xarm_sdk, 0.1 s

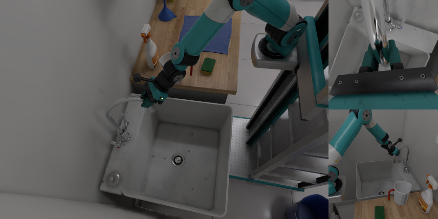R 732 233 603, 63 39 -67, 51 -86 -3, 23. Camera 492 601 1300, 19 -43 -88, -97 -20 -11
arm.set_servo_cartesian([731.5, 233.1, 602.9, -177.1, -47.8, 28.2])
arm.set_gripper_position(209)

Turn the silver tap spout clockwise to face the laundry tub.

arm.set_servo_cartesian([720.1, 264.8, 603.3, -173.1, -47.6, 18.3])
arm.set_gripper_position(173)
